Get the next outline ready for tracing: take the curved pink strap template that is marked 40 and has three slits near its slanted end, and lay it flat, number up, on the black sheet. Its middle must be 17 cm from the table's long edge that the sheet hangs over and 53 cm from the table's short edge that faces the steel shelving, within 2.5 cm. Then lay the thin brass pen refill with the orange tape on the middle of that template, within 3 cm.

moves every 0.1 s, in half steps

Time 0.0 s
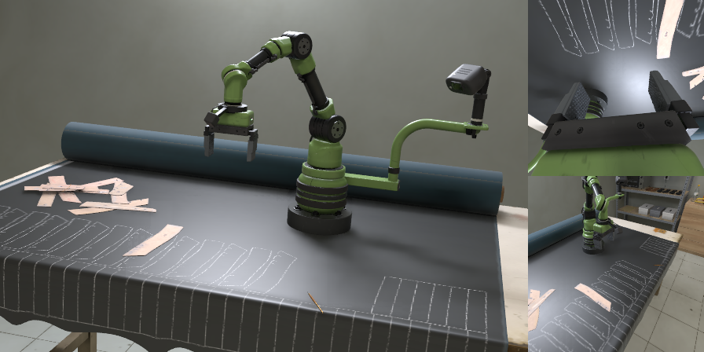C514 R485594652500600500403500525094

R500500500500500500468
R489510502
R472528507500502500500
R449550512
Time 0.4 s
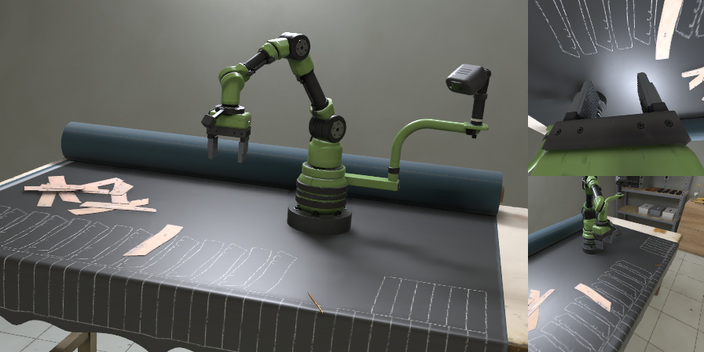C514 R482596652500600500403500526062

R430568518500504500500
R416582522
R409588526500504500500
R405592524499504502500
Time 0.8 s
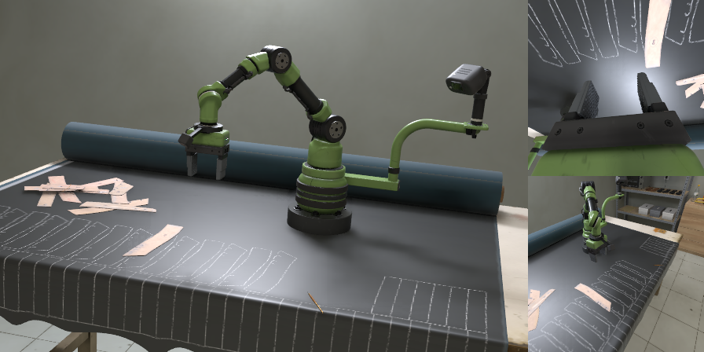C514 R469609656501600500404501527062

R403594524499504502500
R405596524499504502500
R407598523500504500500
R416600522499504502500
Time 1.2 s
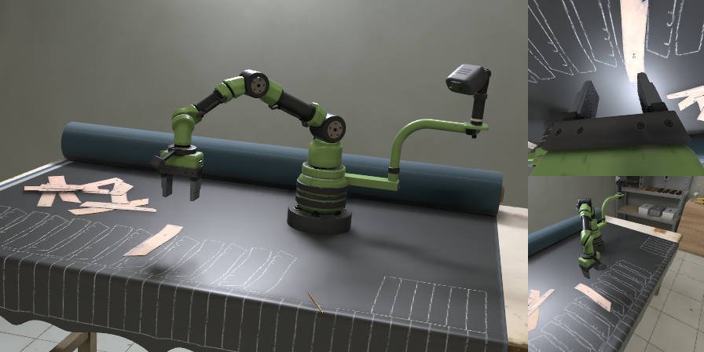C514 R454625660501600500405501530062

R426602519499504502500
R446596515499504502500
R465584509
R484560505
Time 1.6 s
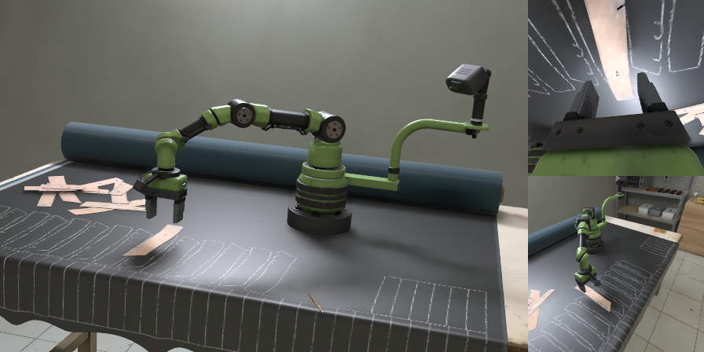C514 R445640662500600500405501532062

hold
hold
R498502499
hold
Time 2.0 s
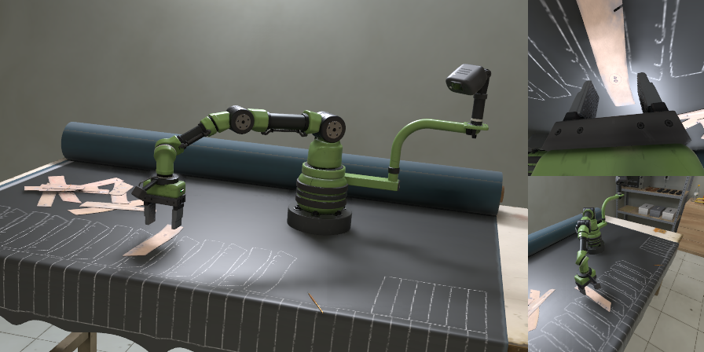C514 R445643662500600500405500532062

hold
hold
R501518498
R501536496500498500500
R501546496
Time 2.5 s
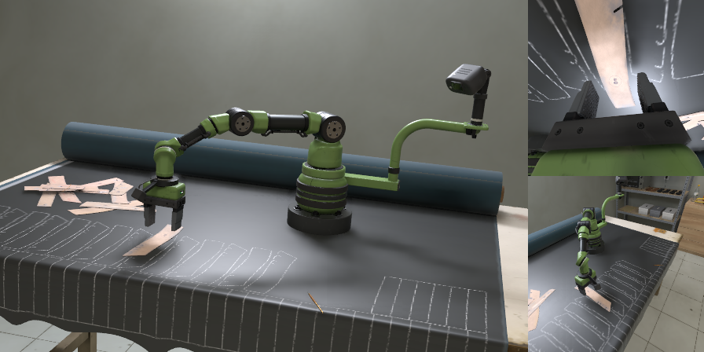C514 R445645662500600500405500532062

R501544498
R500530500
hold
hold
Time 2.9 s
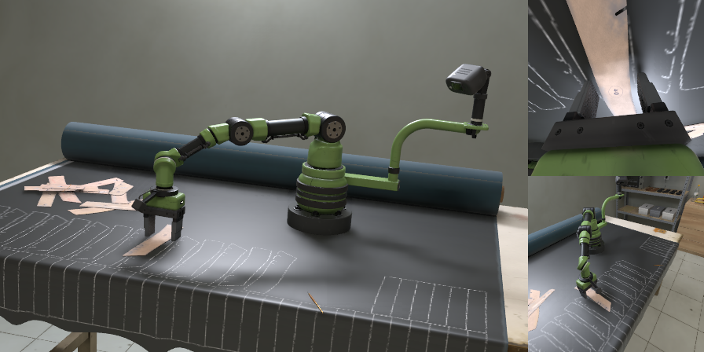C514 R445650662500600500405500531062

hold
R500504500500500500490
R500504500500500500490
R500504500500500500490
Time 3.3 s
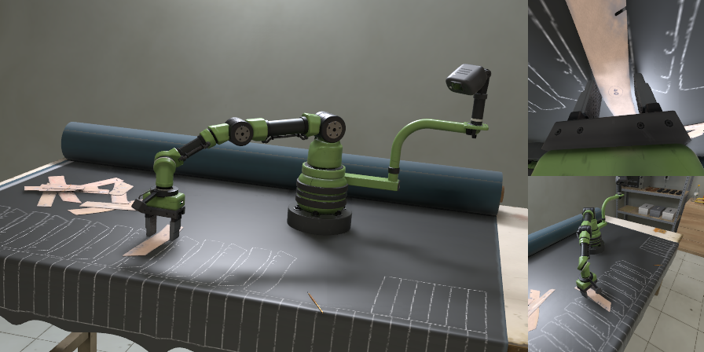C514 R445650662500600500405500531047

hold
R500504500500500500495
hold
R502502501
R502490501
R500476500
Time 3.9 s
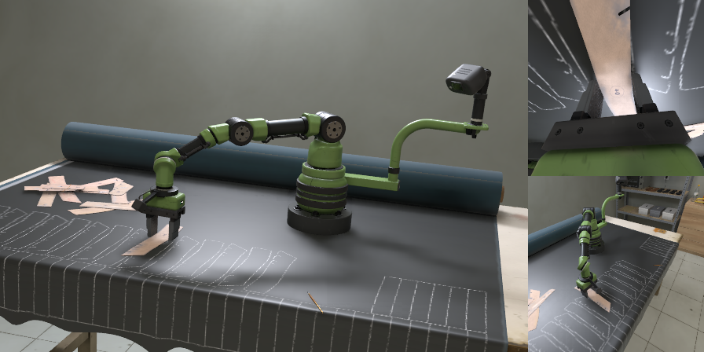C514 R445650662500600500405500531047

R500458500
R500448500
R500458500
R500474500
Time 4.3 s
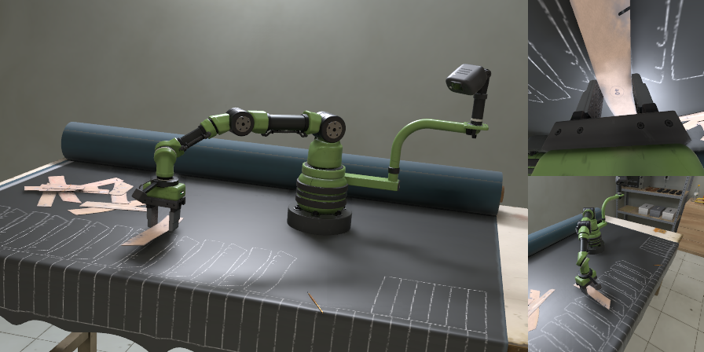C514 R445643662500600500405500531047

hold
hold
hold
R522500491500498500500
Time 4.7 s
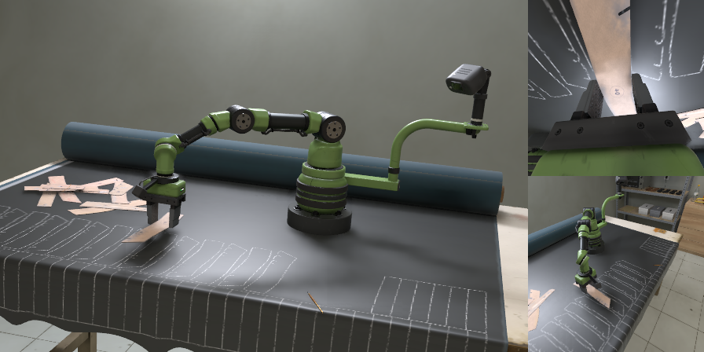C514 R445642662500600500405500531047

R547500480500496500500
R579500466500494500500
R604500457500494500500
R623500451500494500500
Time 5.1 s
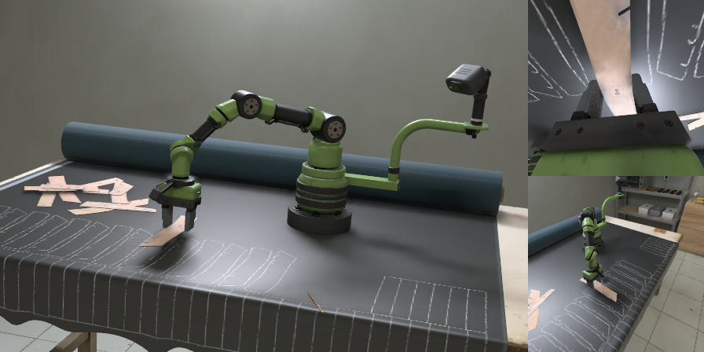C514 R457642656499600500404499528047

R632500448501494498500
R637500448501492498500
R637500446501492498500
R637500446501492498500
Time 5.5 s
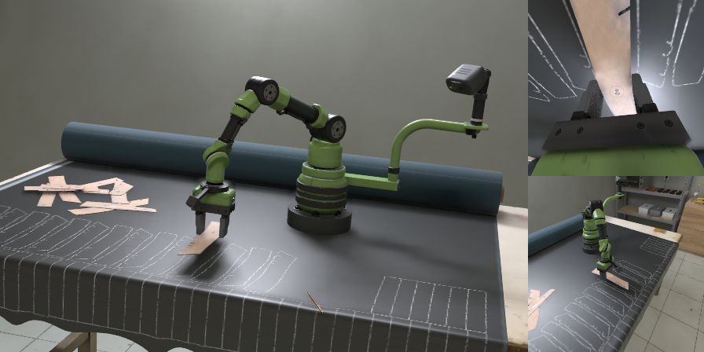C514 R479642647499600500403499524047

R637500446499492497500
R635500445499492497500
R636502443499492497500
R636502443501492498500
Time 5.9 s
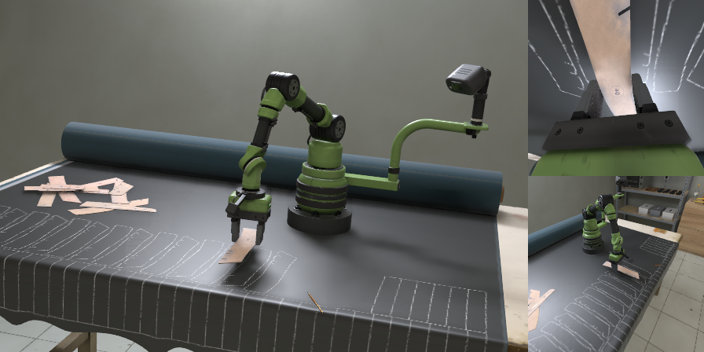C514 R501642638499600500402500520047

R638502444501494498500
R635500445501494498500
R635500445501494498500
R636500443499492497500
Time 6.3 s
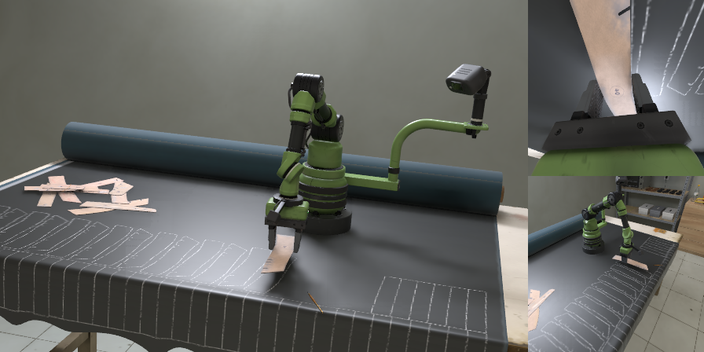C514 R523642630499600500401499516047

R638502444498492499500
R638502444498492499500
R633506444501492498500
R616522451501492498500
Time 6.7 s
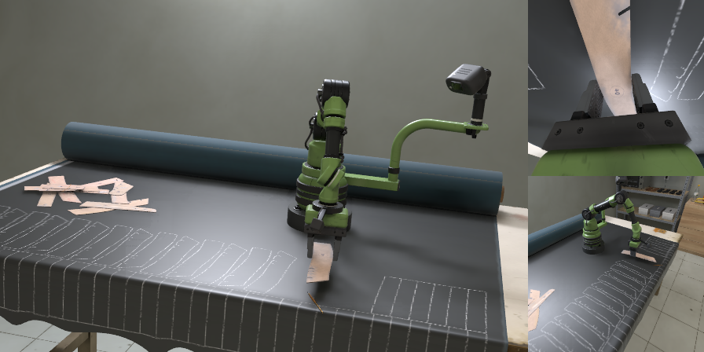C514 R545642621499600500401499512047

R594538460
R561546477
R532544486
R512530496
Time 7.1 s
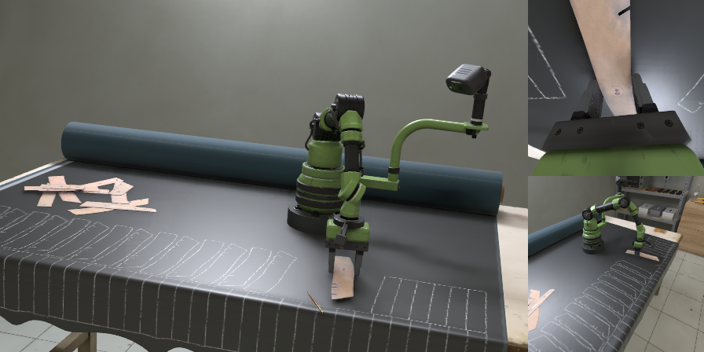C514 R554648617500600500400500510047

hold
R501506498
hold
hold
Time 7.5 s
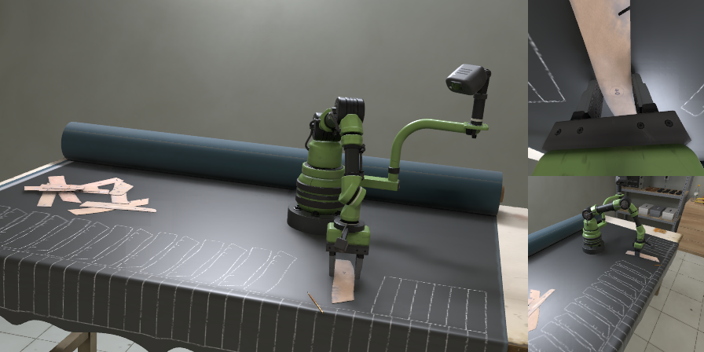C514 R555650616500600500400500510047

hold
R500500500500498500510
R500500500500500500509
hold
R500500500500500500500
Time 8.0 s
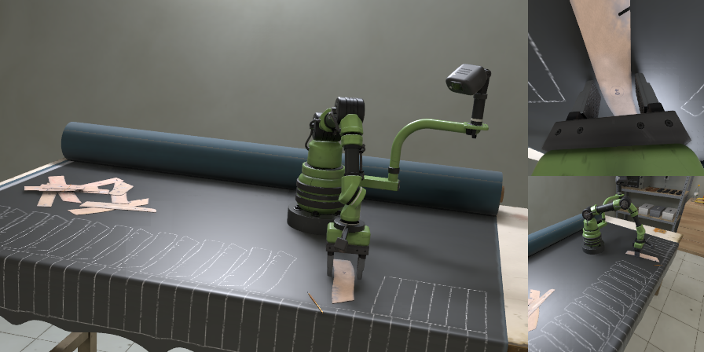C514 R555650616500600500400500510056

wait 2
R500480500
R498458495498504499500
R490436480494522494500
R481432462488544485500
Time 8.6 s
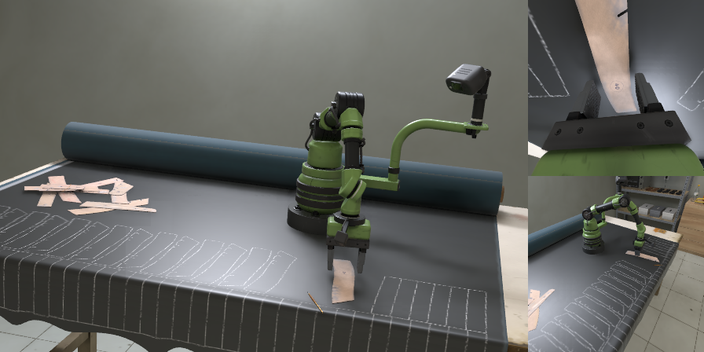C514 R554645616501600499401501512056

R470444441484562480500
R462462426479572476500
R456480413477576475500
R453492410477578473500
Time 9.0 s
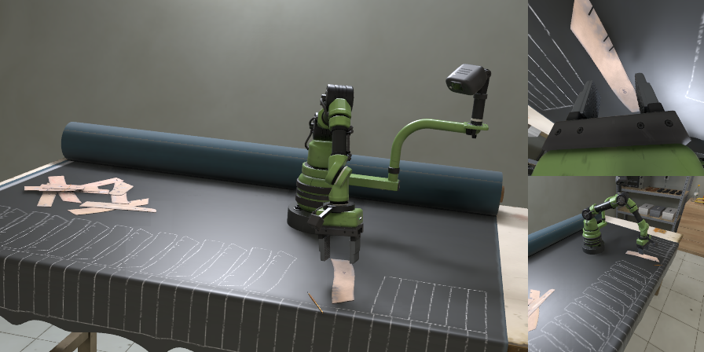C514 R549637605510599486413516547056

R452498407477578473500
R450500407477578473500
R449502408477580475500
R448504410479578476500
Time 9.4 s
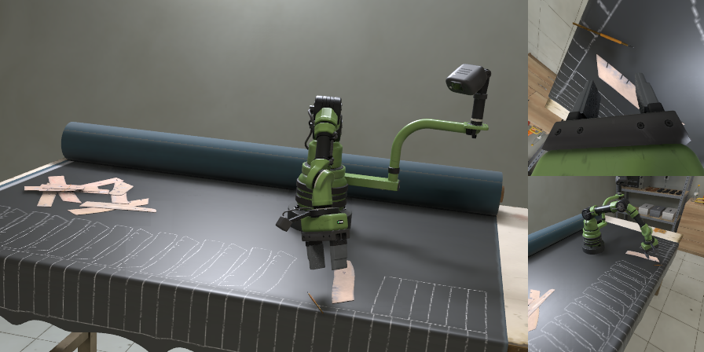C514 R541637590515594469444534576056

R454510419480568478500
R462514432484554484500
R474514457489534490500
hold
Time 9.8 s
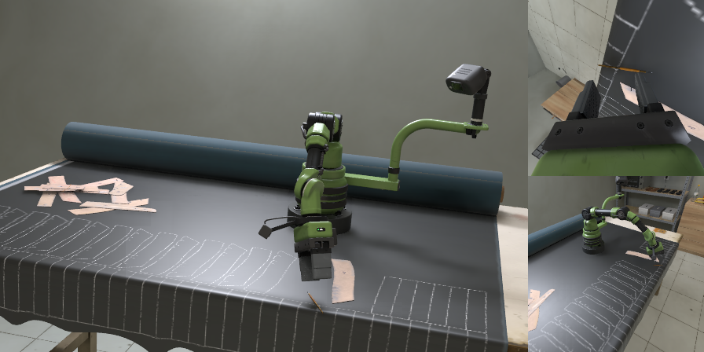C514 R535639578512589456476546586056

R496504492
hold
hold
hold
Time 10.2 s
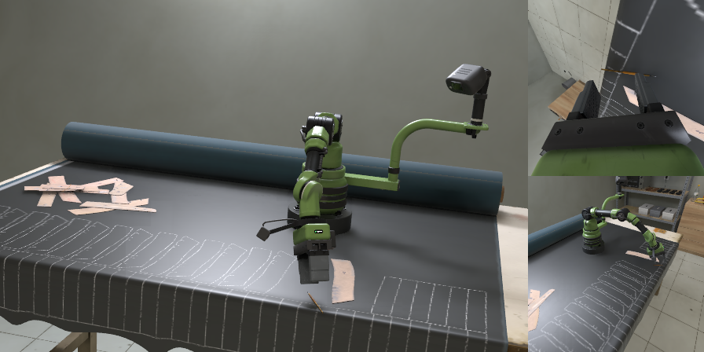C514 R534639577512588454479547586056

R499510502502500501460
R499518504504500501460
R500528506504502501460
R500532506504502501473
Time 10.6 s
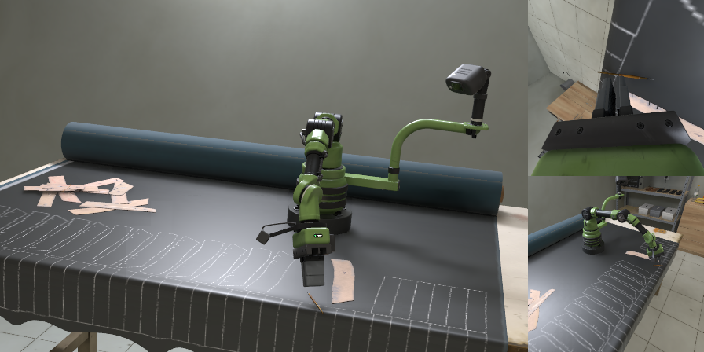C514 R534642578511589456479546586000

R500534506504502501500
R499532504
R499528504
R499520502502500501500
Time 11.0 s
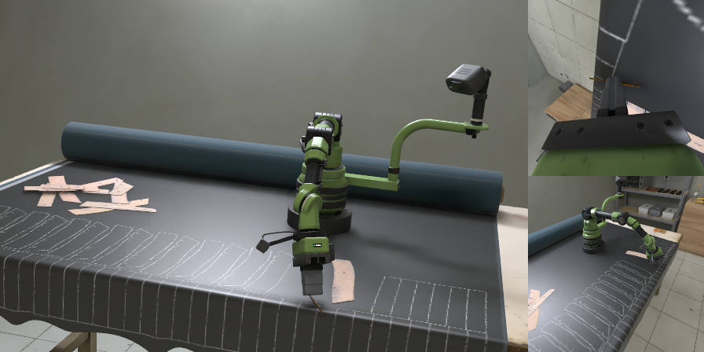C514 R534647579510590457479544587000

R499512508506500502500
R496506518510500501500
R494502530516500503500
R490502541521500505500
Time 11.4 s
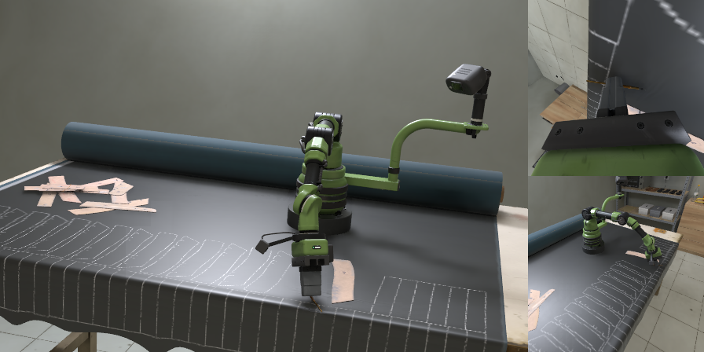C514 R533648582509592462478539590000

R490504547523500506500
R488504549525502507500
R489504551526502505500
R487502550526500505500
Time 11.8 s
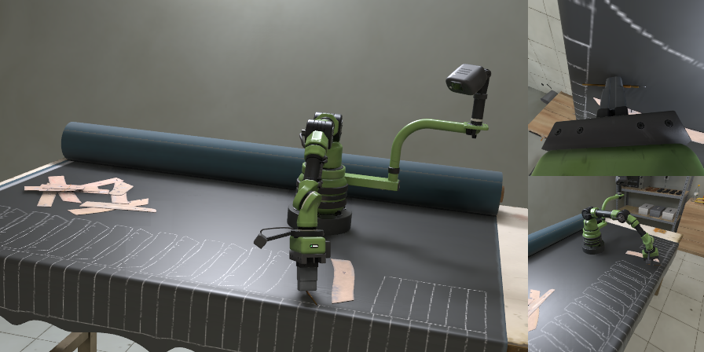C514 R531649589506597475478525594000

R489502551526500505500
R488502549525500507500
R489502543520500505500
R493500533513500505500
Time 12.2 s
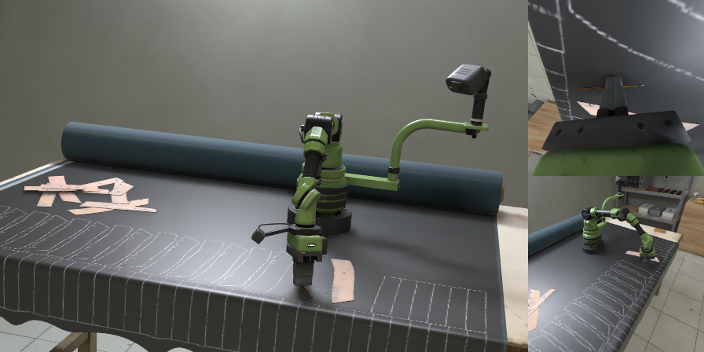C514 R529649597503599488477512597000

R495488521
R499476510504500501500
R499476504
hold
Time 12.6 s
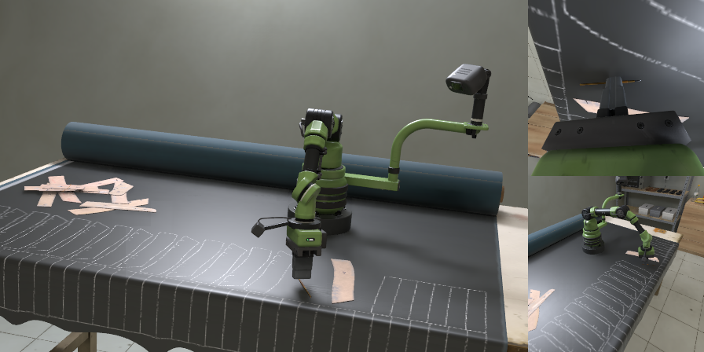C514 R529646599502599490477510597000

hold
hold
hold
hold
hold
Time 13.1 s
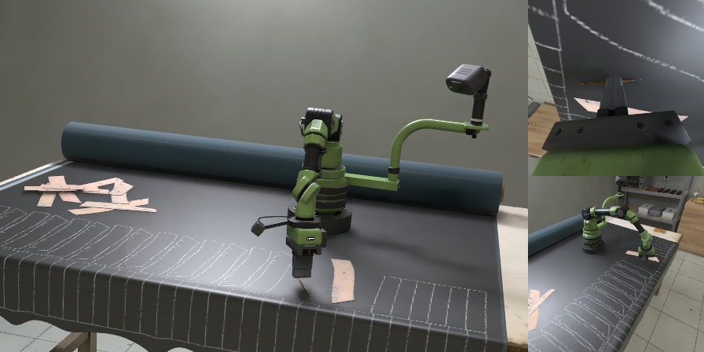C514 R529646599502599490477510597000

R501498498501470503522
R501496496503442503500
R501494496502418505500
R501494496502410505500
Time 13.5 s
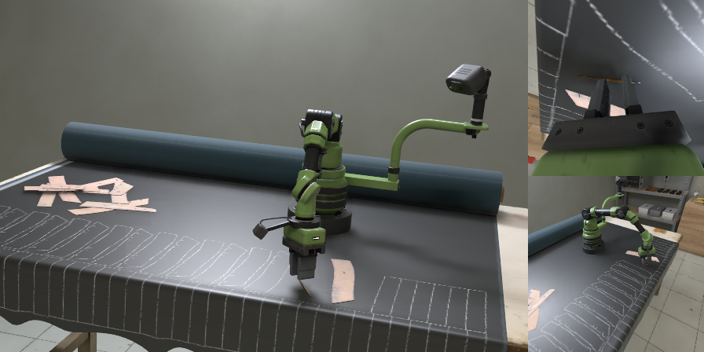C514 R529645599503600492449508586022

R501494496502408505500
R501494496504408506500
R501494496504408506500
R501494496504408506500
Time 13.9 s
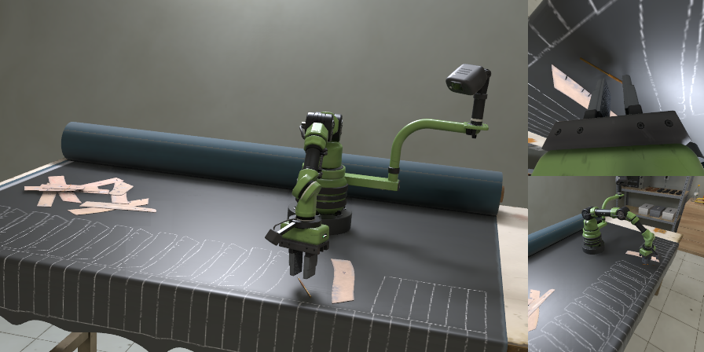C514 R529644598503600496413505549022

R501494496504408506500
R501494496504408506500
R501494496502408505500
R501494496502412505500
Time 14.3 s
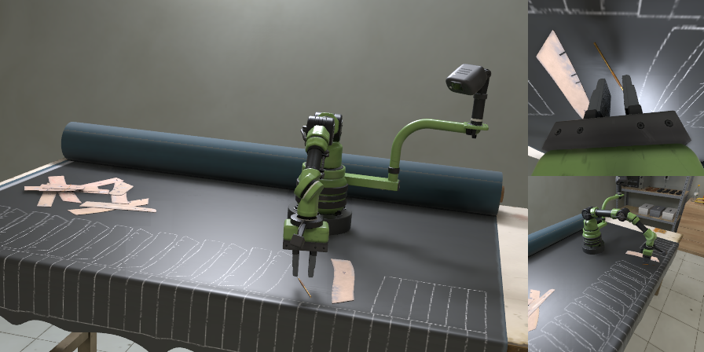C514 R529643597501600499400501499022

R501496498503436503500
R501498498501464503500
hold
hold
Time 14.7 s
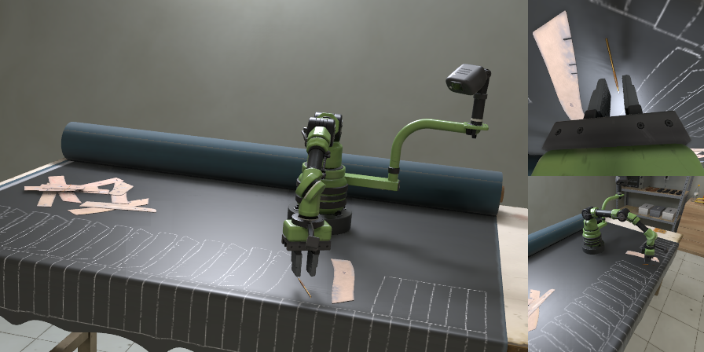C514 R530643597500600500403500478022

hold
R499516497
R499530496
R499542496
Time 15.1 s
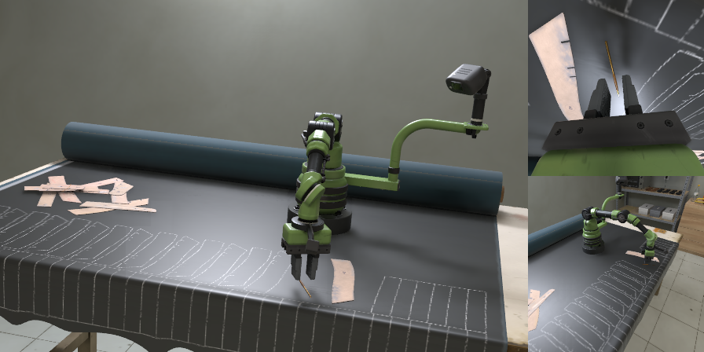C514 R530646597500600500403500478022

R501540496
R501528498
hold
hold
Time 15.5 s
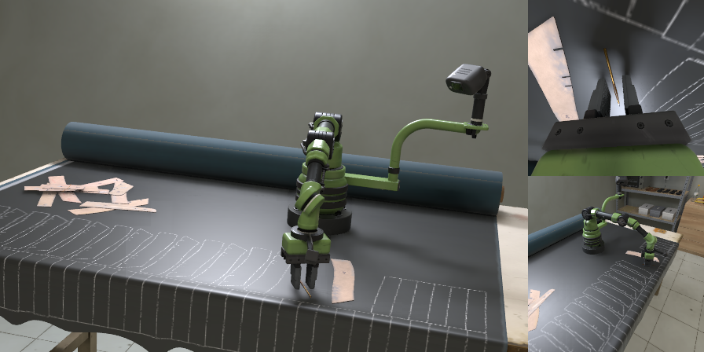C514 R530650596500600500403500478022

hold
hold
R500500500500500500478
hold
hold
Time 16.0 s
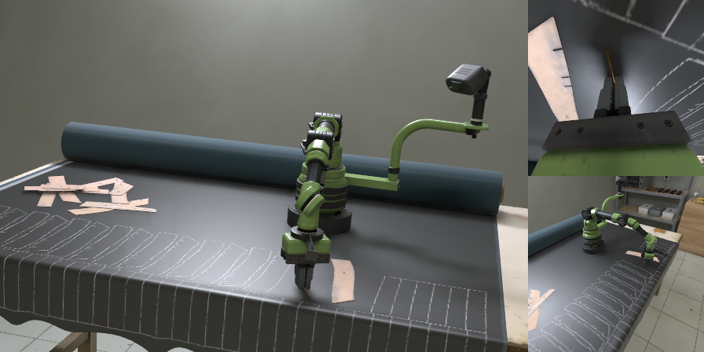C514 R530650596500600500403500478003

hold
R500496500
R500486500
R500472500
R500460500
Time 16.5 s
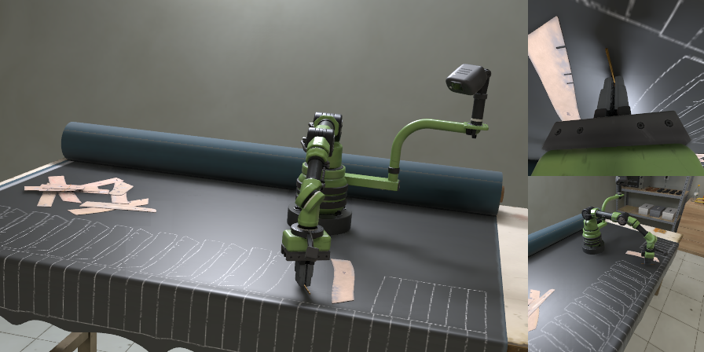C514 R530647596500600500403500478003

R500462500
R500474500
hold
hold
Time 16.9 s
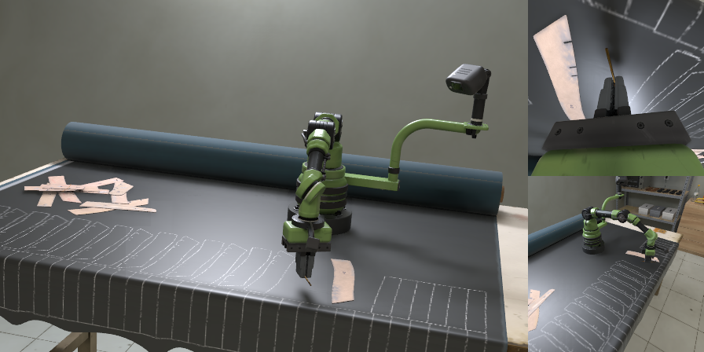C514 R530643596500600500403500478003

hold
hold
R516500508500508500500
R534500518500516500500
R558500533500526500500
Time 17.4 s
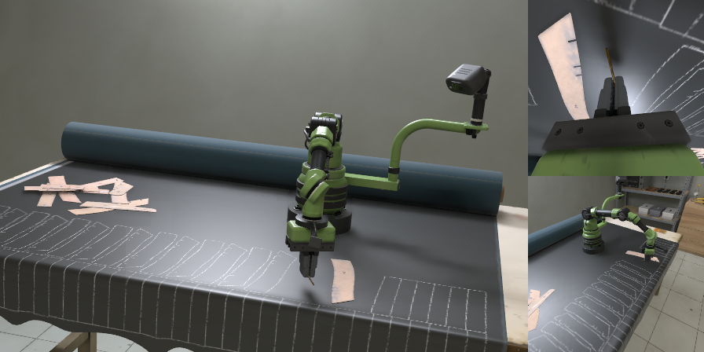C514 R533643598500600500402500483003

R574500542500532500500
R585502548501536498500
R589506550501538498500
R582516545501534498500
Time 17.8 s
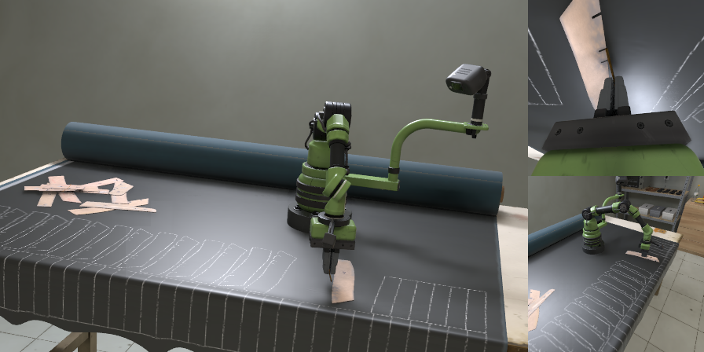C514 R544644604500600499400500500003

R567526538502528501500
R545532524500518500500
R523532512
R509524505
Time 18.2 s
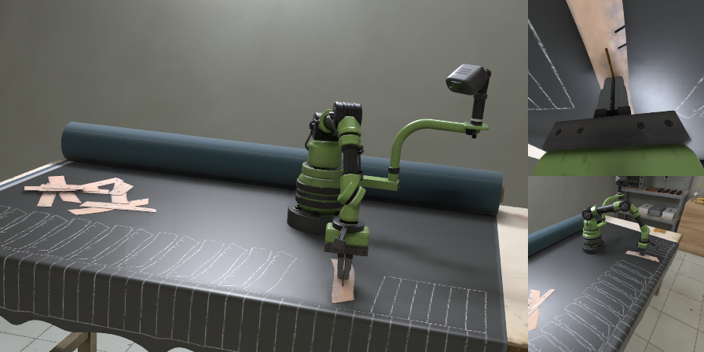C514 R553649609500600500401500512003

hold
hold
hold
R500500500500500500519
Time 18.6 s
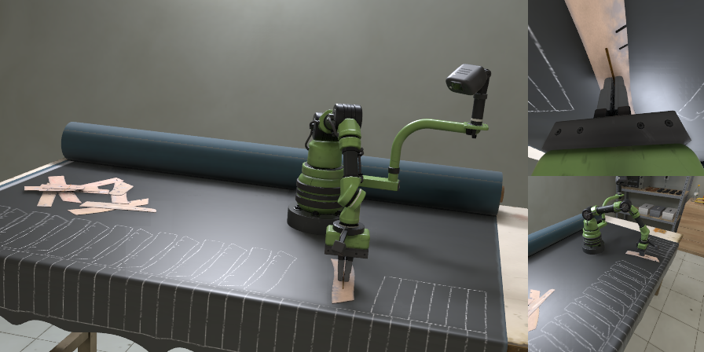C514 R553650609500600499401500513004

hold
hold
hold
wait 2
R500484500500500500540
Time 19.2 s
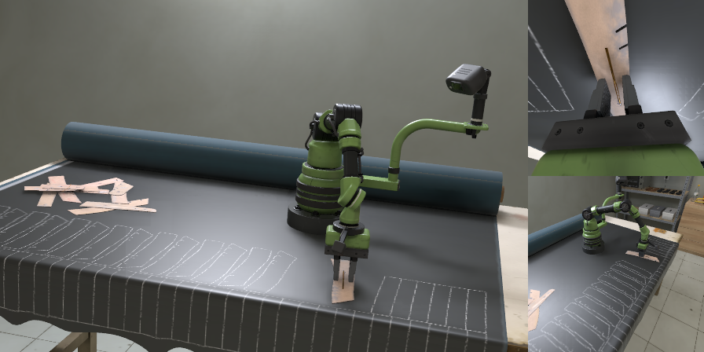C514 R553650609500600500401500513025

R500466500500500500540
R499440504500500500540
R499422510500500500536
R497406522
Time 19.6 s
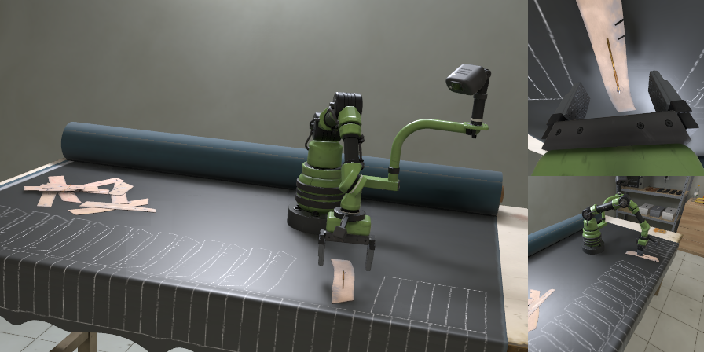C514 R553640610500600499401500513094

R497398533
R498398542
R499406546
R498420544
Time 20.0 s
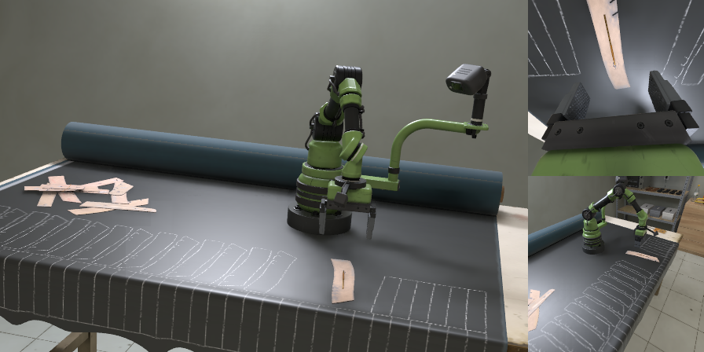C514 R553624617500600499401500513094

R498438537
R499460523
hold
R501494504
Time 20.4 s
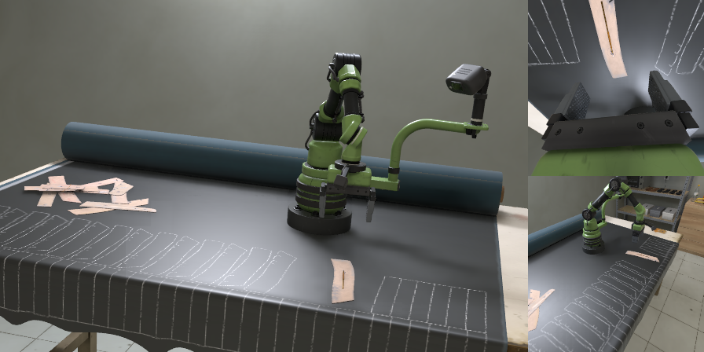C514 R553617620500600499401500513094

hold
hold
hold
hold
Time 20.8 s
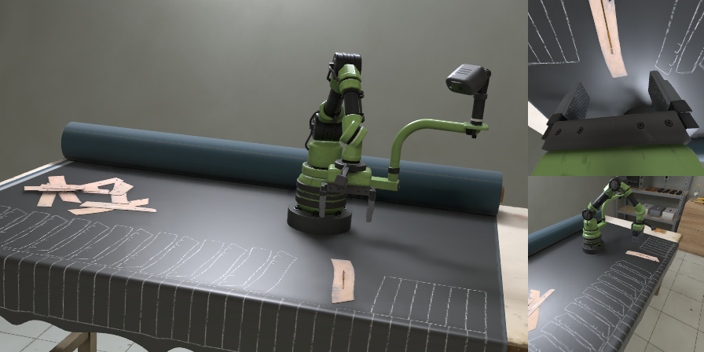C514 R553617621500600499401500513094

hold
hold
hold
hold
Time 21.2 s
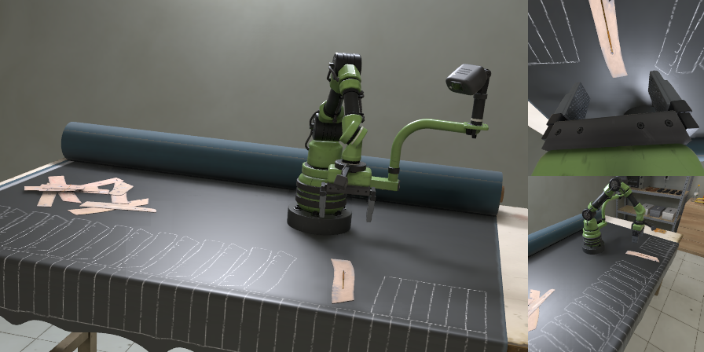C514 R553617621500600499401500513094

done
